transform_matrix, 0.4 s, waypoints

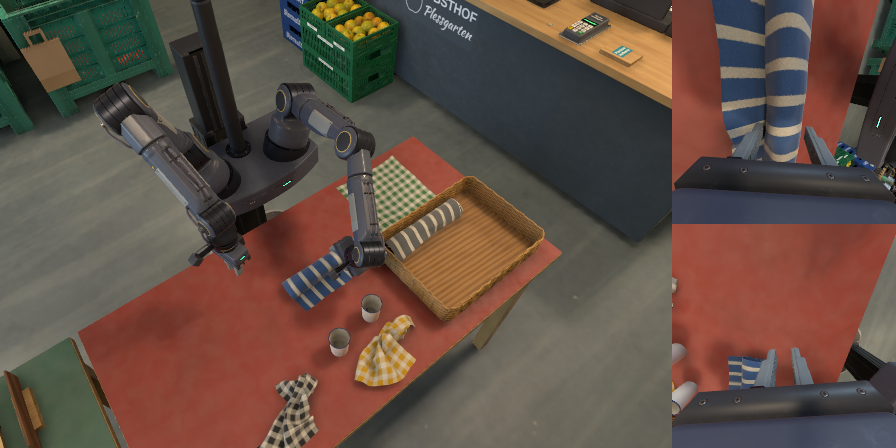R 419 -267 171, 1 0 -100, -97 -25 -1, 20. L 509 24 48, -59 1 -81, -81 0 59, 59. Base. Camera 1085 -428 1216, -47 36 -80, 62 78 -1
right matrix: 0.245 -0.969 0.005 0.419 -0.969 -0.245 0.000 -0.267 0.002 -0.005 -1.000 0.171; gripper: 0.020
left matrix: -0.011 -0.808 -0.589 0.509 -1.000 0.005 0.012 0.024 -0.007 0.589 -0.808 0.048; gripper: 0.059
base: 0.000 0.000 0.000

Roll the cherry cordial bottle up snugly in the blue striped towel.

left matrix: -0.011 -0.829 -0.559 0.509 -1.000 0.007 0.010 0.024 -0.004 0.559 -0.829 0.048; gripper: 0.082
